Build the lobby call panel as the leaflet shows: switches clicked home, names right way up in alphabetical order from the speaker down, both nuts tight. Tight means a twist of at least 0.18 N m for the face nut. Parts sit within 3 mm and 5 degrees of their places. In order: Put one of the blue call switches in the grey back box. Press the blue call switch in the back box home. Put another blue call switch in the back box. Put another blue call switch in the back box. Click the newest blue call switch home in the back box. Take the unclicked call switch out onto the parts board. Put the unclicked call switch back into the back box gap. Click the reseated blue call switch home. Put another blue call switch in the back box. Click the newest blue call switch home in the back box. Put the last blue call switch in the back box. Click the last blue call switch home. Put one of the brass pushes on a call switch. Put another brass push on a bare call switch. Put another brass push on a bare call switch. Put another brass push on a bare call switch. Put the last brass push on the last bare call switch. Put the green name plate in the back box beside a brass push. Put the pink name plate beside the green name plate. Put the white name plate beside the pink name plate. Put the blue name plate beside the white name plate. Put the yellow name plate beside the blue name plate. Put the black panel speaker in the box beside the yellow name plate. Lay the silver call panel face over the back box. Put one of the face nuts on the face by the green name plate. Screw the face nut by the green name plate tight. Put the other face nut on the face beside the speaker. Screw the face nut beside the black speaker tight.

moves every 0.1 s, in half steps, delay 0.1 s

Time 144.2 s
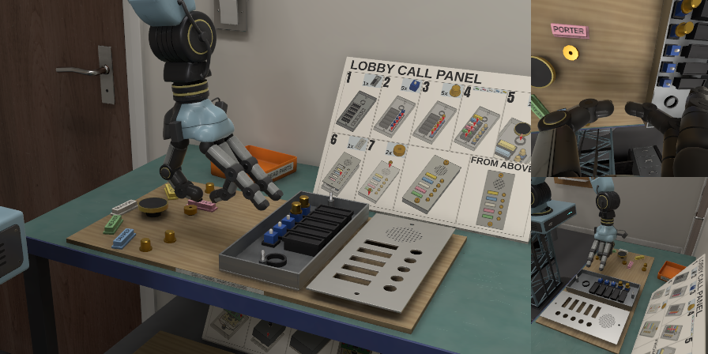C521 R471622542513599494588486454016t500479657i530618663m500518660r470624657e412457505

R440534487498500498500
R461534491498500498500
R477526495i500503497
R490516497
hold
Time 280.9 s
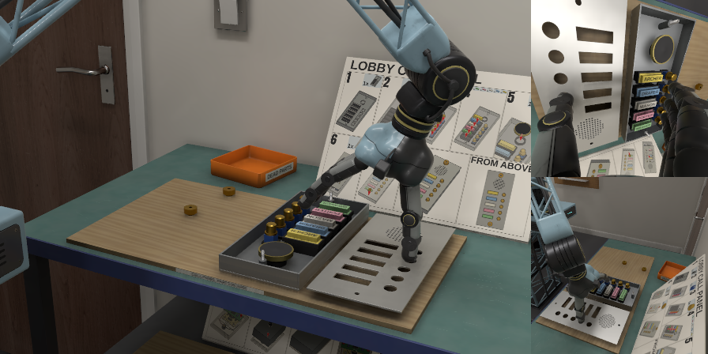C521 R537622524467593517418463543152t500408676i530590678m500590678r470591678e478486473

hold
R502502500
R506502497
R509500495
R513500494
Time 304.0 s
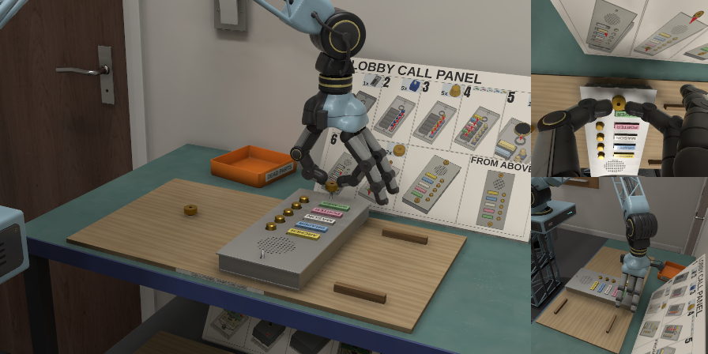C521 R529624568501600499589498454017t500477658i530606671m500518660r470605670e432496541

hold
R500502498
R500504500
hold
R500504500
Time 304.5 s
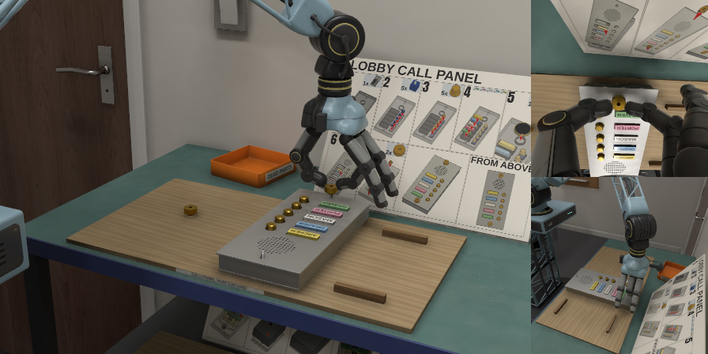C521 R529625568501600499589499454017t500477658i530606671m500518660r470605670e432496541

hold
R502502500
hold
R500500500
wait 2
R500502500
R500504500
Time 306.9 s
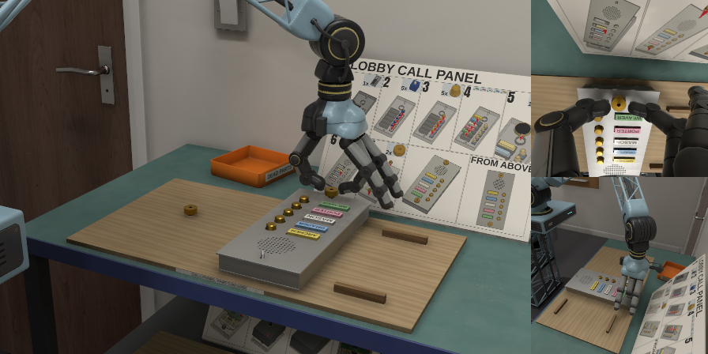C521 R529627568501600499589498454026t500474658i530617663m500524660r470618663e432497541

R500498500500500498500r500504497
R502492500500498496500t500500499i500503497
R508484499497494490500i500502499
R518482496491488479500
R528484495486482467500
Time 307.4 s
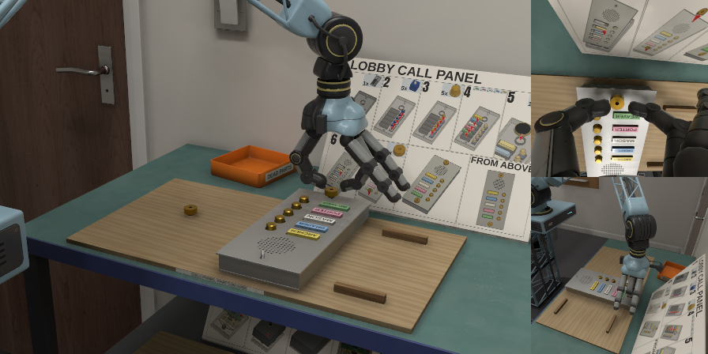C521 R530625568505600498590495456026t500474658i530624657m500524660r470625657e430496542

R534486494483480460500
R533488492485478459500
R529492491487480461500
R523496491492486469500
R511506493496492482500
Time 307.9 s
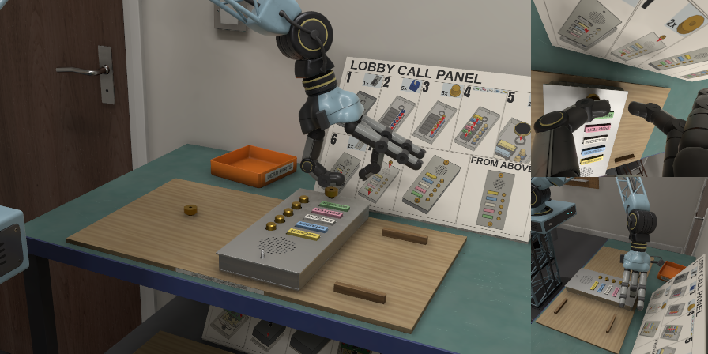C521 R539621565538592489589461475026t500474658i530624657m500524660r470624657e416498548

R505512491497496492500
R501512494
Rt500500501
hold
R502512496t500498502
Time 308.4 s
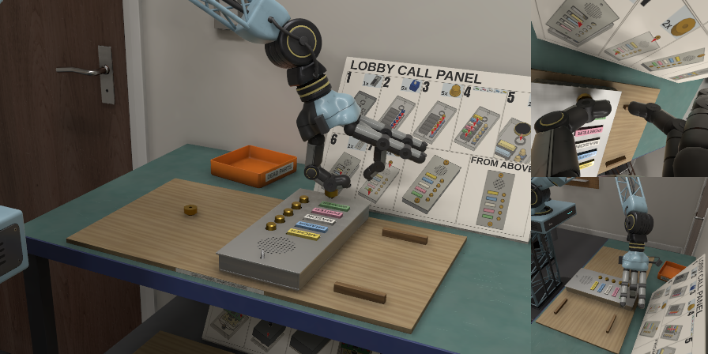C521 R541621564545589490586454479025t500476656i530624657m500524660r470624657e414498549

hold
hold
R484514500t500497503e477512513
R473514507
R482514520t500495503
R507514529t500493503
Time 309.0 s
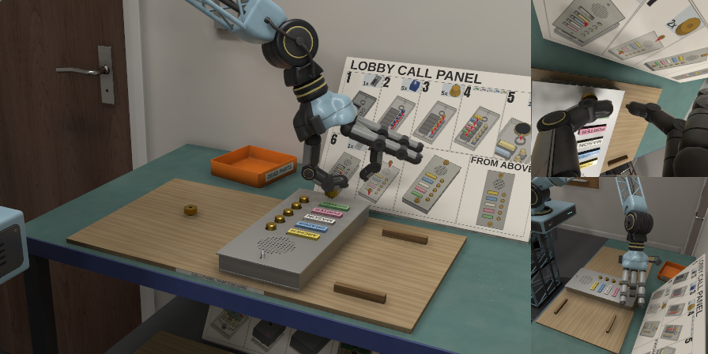C521 R539622565544589490587454479022t500478656i530624657m500524660r470624657e411498550

R534514518t500492503
R548514498
R539514475t500493503
R520514461
R485514461
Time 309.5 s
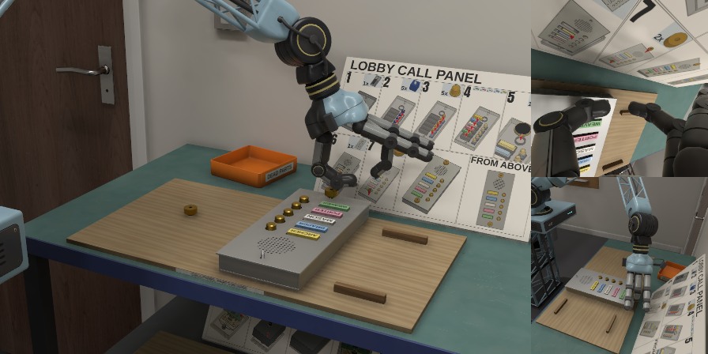C521 R545622567544589490587455480027t500474658i530624657m500524660r470624657e417501550

R457514477
R446512506
R453512532
R481512545
R515512541
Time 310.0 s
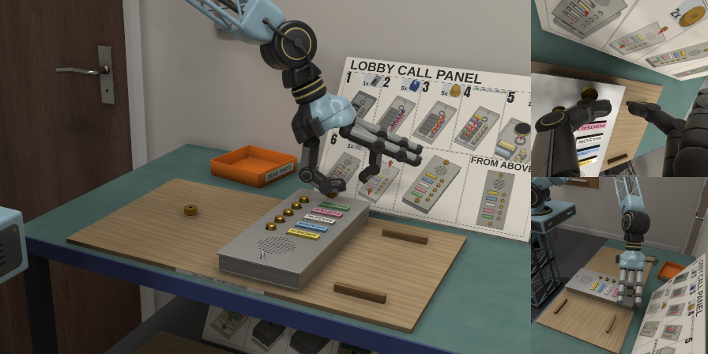C521 R537622563544589490587455480025t500475658i530624657m500524660r470624657e411497549

R543512519
R554512496
R545514469
R522516451t500501501
R488516453t500501501
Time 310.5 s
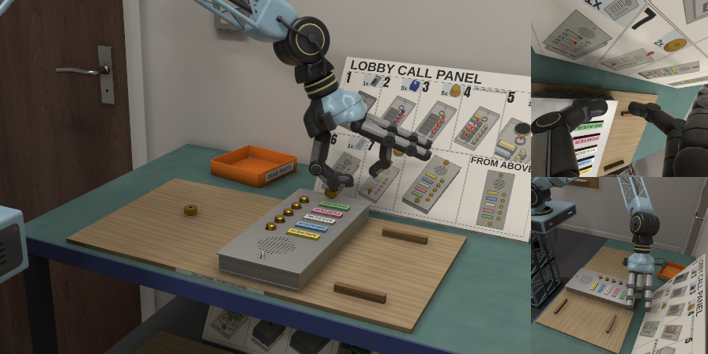C521 R545622568544589489587455479030t500471659i530624657m500524660r470624657e417501550

R459516475
R448512506
R453510530e446516524
R481512545e465530528
R511514543t500493502
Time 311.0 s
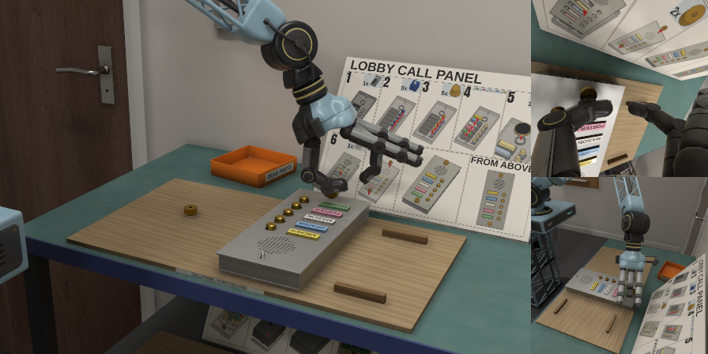C521 R538622563544589490587454480023t500477657i530624657m500524660r470624657e411497549

R541514521
R554512496t500495502
R545514469
R522514451
R487516457t500499501
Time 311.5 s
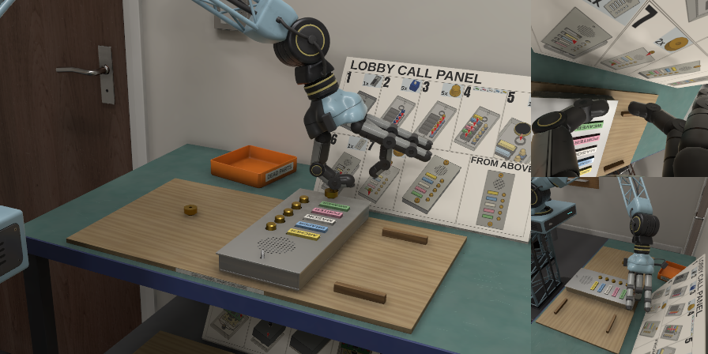C521 R545622567544589489587455479028t500472658i530624657m500524660r470624657e417502551

R459514477
R446512506
R453510530
R481512543t500493503
R515512539
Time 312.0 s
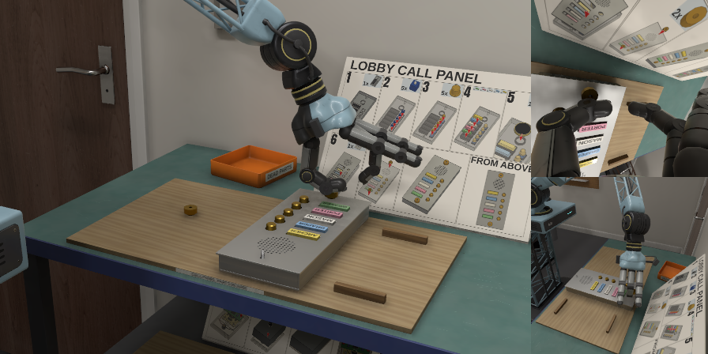C521 R537622564544589490587454480024t500476657i530624657m500524660r470624657e411498549

R543512519t500494503
R554512496
R543512469
R522514451t500501501
R488516453t500500501
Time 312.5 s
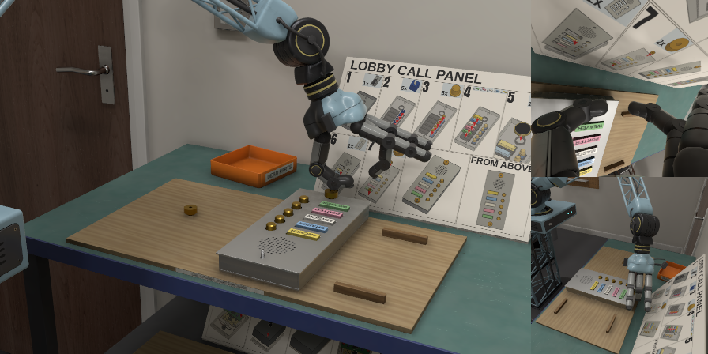C521 R544622569544589489587455479030t500470659i530624657m500524660r470624657e417502551

R461514474t500500501
R448512506
R453510530
R481512545t500494502
R513512541
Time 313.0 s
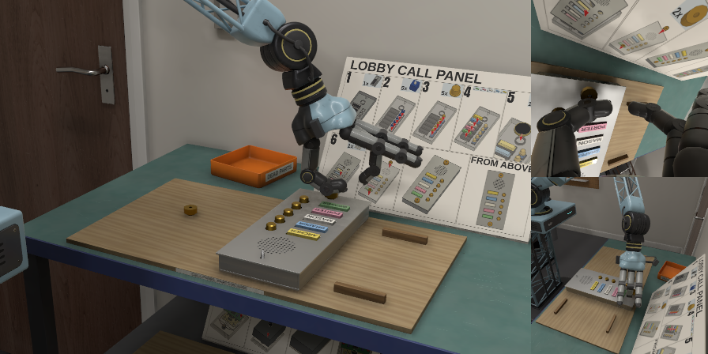C521 R537622563545589490587454480023t500477657i530624657m500524660r470624657e412497549

R541512519t500494502
R554512496e531532510
R545512469
R523514453t500500501
R489514457t500500501
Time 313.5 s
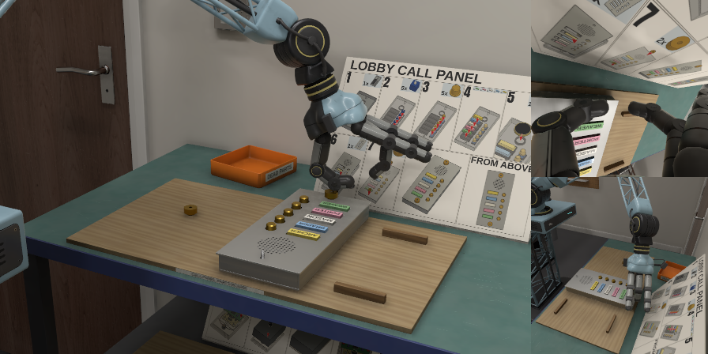C521 R545622567544589489587455479029t500471658i530624657m500524660r470624657e416502551

R461514476
R446510506t500497502
R453510530
R483512540
R514512537t500494502
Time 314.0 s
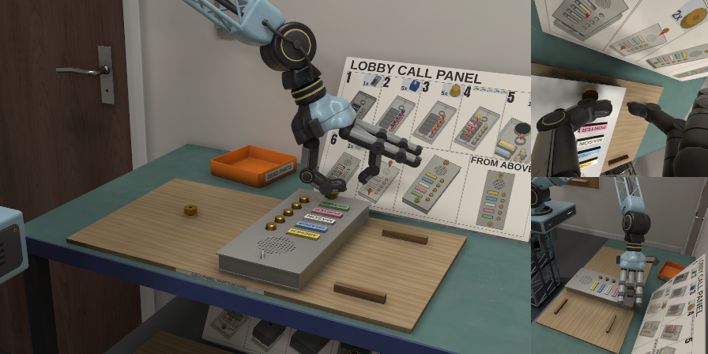C521 R537623564545589490587454480024t500477657i530624657m500524660r470624657e411498550

R543512519t500495502
R556510495
R545512469
R525516455t500501501
R491516473t500501501
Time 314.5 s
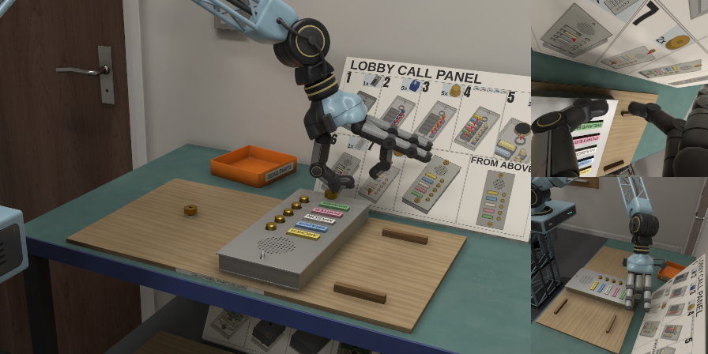C521 R545622567544589489587455479029t500471658i530624657m500524660r470624657e417502551

R468514498
R467510508
Rt500493503
Rt500492503
Rt500491503
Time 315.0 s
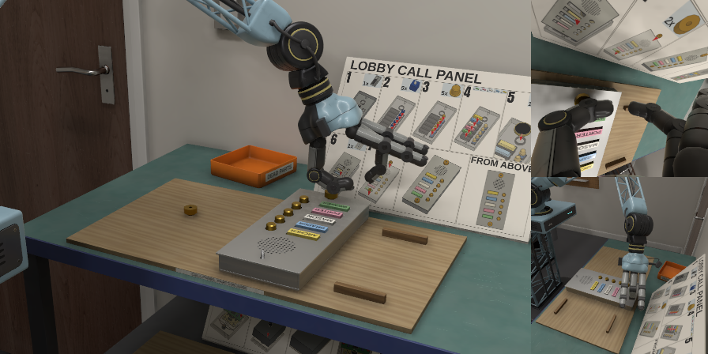C521 R542623564545589490586454479022t500479657i530624657m500524660r470624657e414500550

Rt500490503
R496508502t500489503m500501500
R495504505500500500500t500489503
R487502508501496510500t500489502
R481502506502492520500
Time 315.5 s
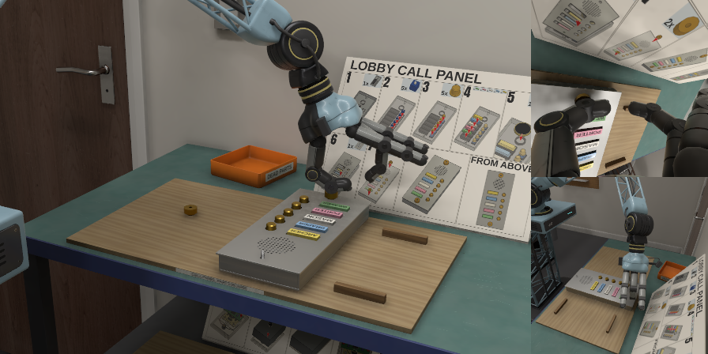C521 R541622564544589490587455480028t500473658i530624657m500524661r470624657e414499550

R475504507506488532500
R469504510507484539500t500501500
R466506506505482544500t500506499
R469506508505484542500t500507499e568496466
R477506507504488532500
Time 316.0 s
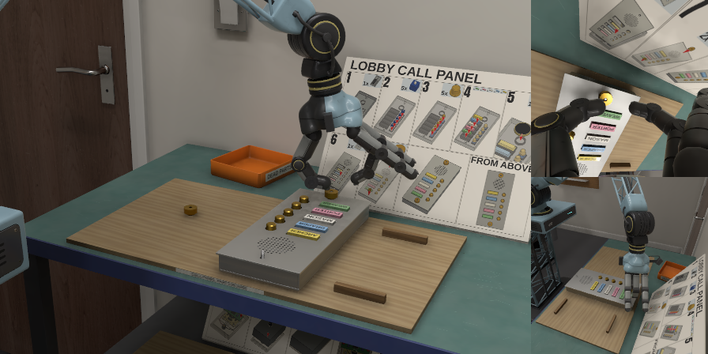C521 R533624567517598497598483490034t500467659i530624657m500525661r470624657e429492539

R484504504503492522500
hold
R498500500501500506500
R498500500
hold
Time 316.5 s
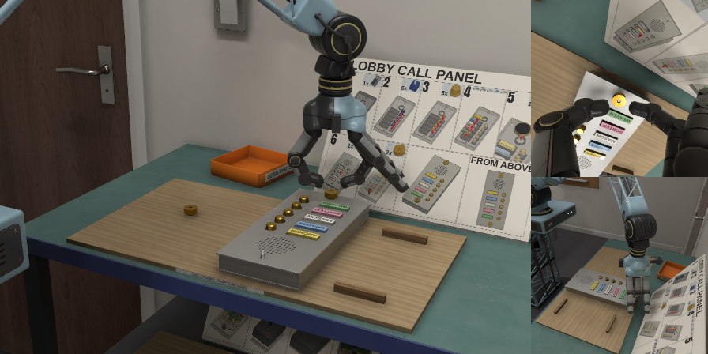C521 R529625568500600500600500496029t500472658i530624657m500525661r470624657e436493536

hold
hold
R500504500
R500506500
R502510500
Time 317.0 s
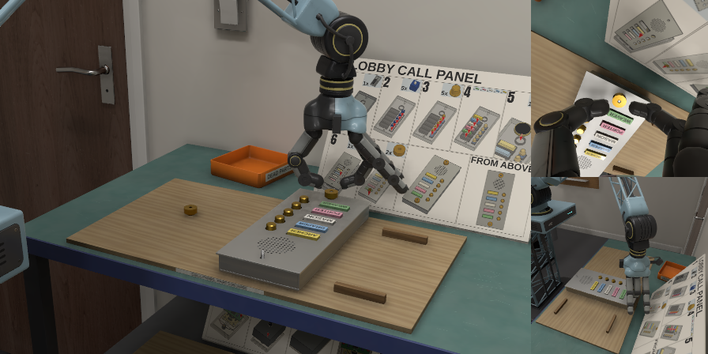C521 R529625568500600500600500496029t500472658i530624657m500525661r470624657e437493536

R502514498
R500514498
R500508500
R500502500
hold
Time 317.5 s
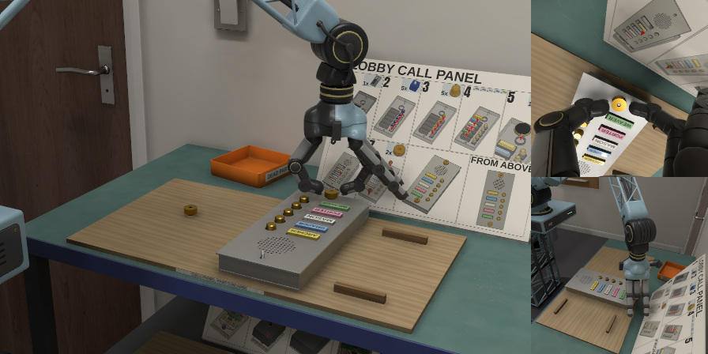C521 R529628568500600500600500496029t500472658i530624657m500525661r470624657e438495536

hold
Rm500498500
Rt500503500m500494500
hold
Rt500505499m500494499
Rm500494499
Rt500504500m500499500
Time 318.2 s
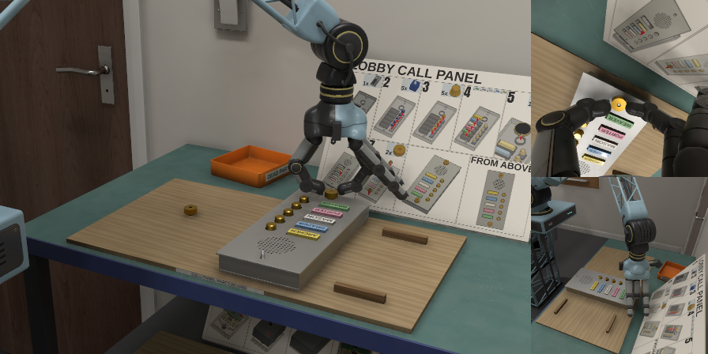C521 R529628568500600500600500496020t500475658i530624657m500519660r470624657e438495536

Rt500504500
Rt500502498m500495497
Rt500501498i500498502m500494497r500498502
Rt500502498i500497502m500492497r500497502
Ri500497503r500497503
Ri500497502r500497502
Rt500504498i500495504m500492496r500494504
hold
R500502500500506500500t500505498i500494504m500490496r500494504
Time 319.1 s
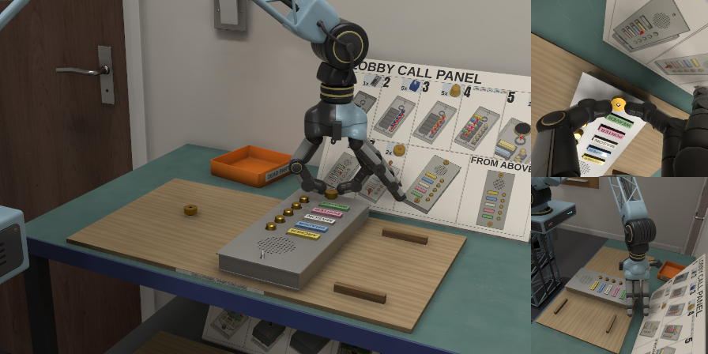C521 R530628568500600500600500496017t500477658i530619661m500518660r470619661e438495536

R500502500500514500500
R500500500500524500500t500506497i500496503m500489495r500497503
R498502500500530500500i500497502m500488495r500497503
R498502500500534500500
R498502498500532500500t500507496i500497502m500487493r500496502
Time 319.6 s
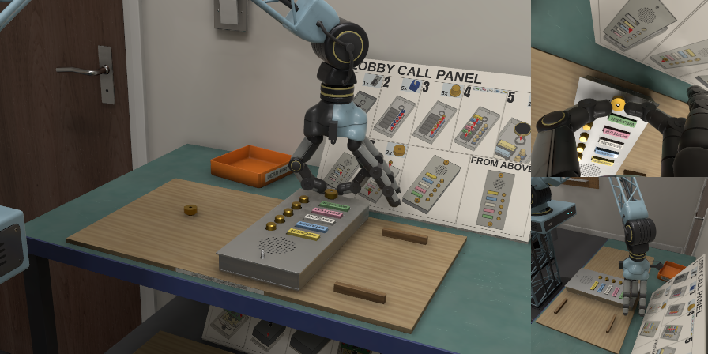C521 R530628568500600500598500480017t500477658i530613666m500517660r470613666e437495537

R498502500500518500500
R498502500500506500500t500508496i500497502m500487493r500498501
Ri500497502m500486493r500498501
hold
R498502500500502500500t500509495i500497502m500484492r500497502
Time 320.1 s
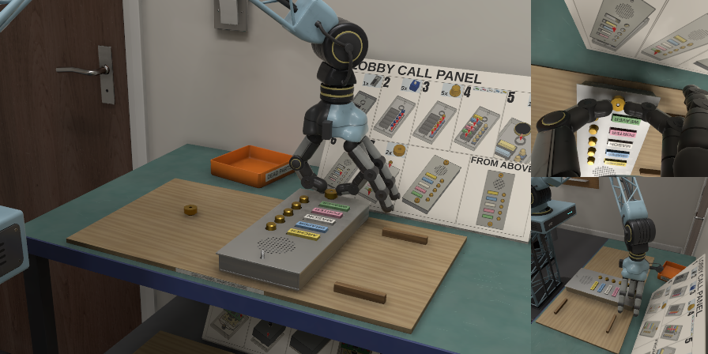C521 R530628568500600500594500465016t500477658i530609669m500517660r470609668e436496539

R498502500500512500500
R498502500500522500500t500510495i500497502m500483491r500497502
R498502500500526500500
R498502500500526500500t500511494i500497502m500482490r500497502
R498502500500516500500t500512494i500497501m500481489r500497502
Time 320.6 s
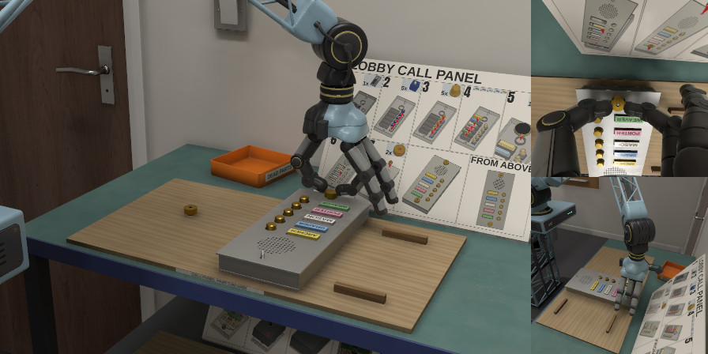C521 R530628568500600500588500453016t500477658i530605671m500517660r470605671e435497540

hold
Rt500513493i500497501m500479488r500497501
hold
R500502500500504500500i500498502m500478487r500497501
R500502500500514500500e491510511
R500502500500522500500t500514492i500497502m500477486r500498501
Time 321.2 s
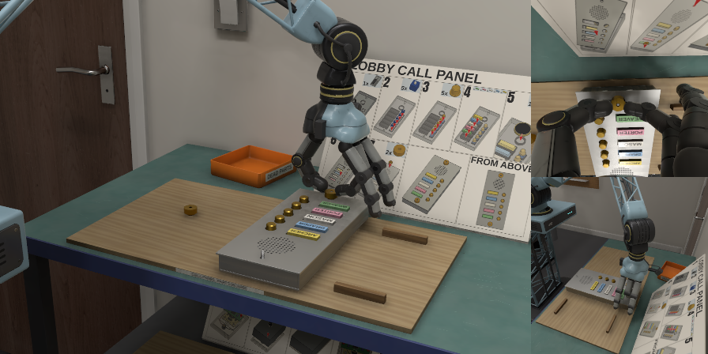C521 R529628568500600500584500446016t500477658i530601673m500517660r470600673e434497540

R498502500498526500500t500515491m500476485r500497502
R500502500498526500500
R500502500500518500500t500516491i500497501m500475484r500497502
hold
hold
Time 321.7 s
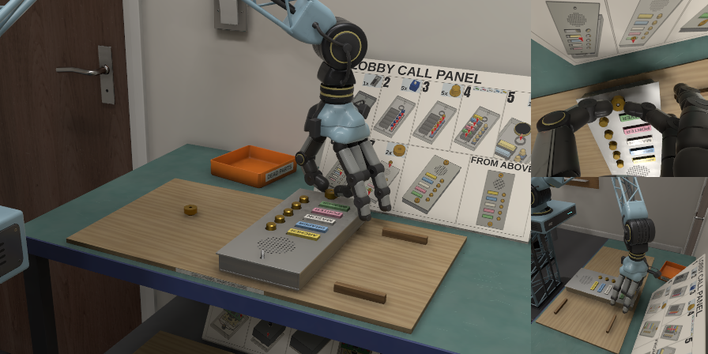C521 R529628568500600500572501430016t500477658i530597675m500517660r470597675e432499543

R498502502493508493500
R498502502489516489500i500499501r500498500
R498502502491520491500
R500504500496520496500
R500504500498512498500
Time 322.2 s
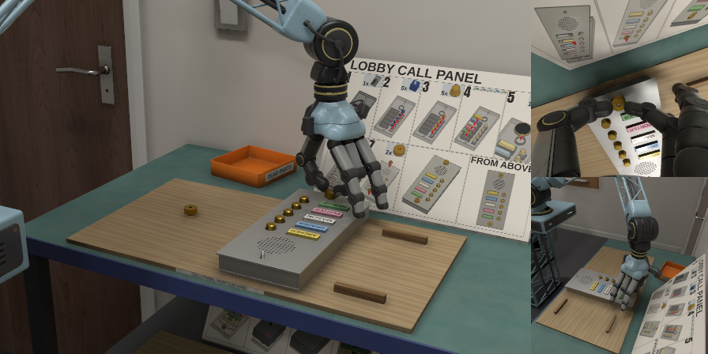C521 R529628568505600495564493423016t500478658i530595676m500517661r470594676e428502546

hold
hold
R502504500500510500500
R502504500500518500500
R502504500498520500500
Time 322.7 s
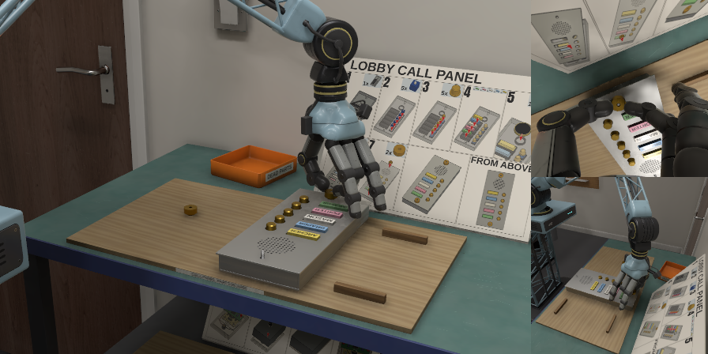C521 R529628568504600494558493419016t500478658i530595677m500517661r470594676e427502547

R502504500498520500500
hold
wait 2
Rt500508496m500486492
Rt500499500m500499500
Rm500501500
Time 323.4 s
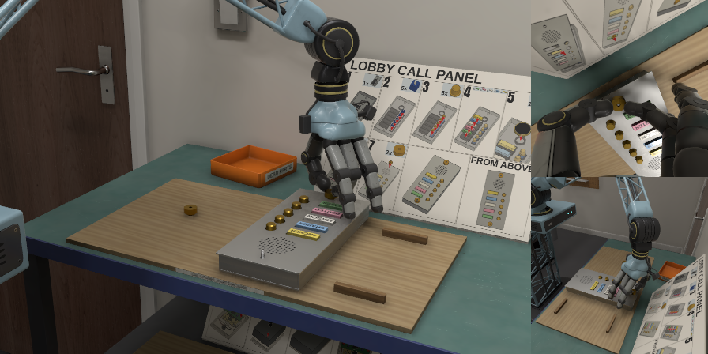C521 R529628568504600493550492414016t500478658i530595677m500517661r470594676e427504548

R500502500t500499500
R500502500500502500500t500499500m500502500
Rt500498500i500502499m500502500r500502499
Rt500495500i500505497m500507500r500506498
Ri500516491r500517491
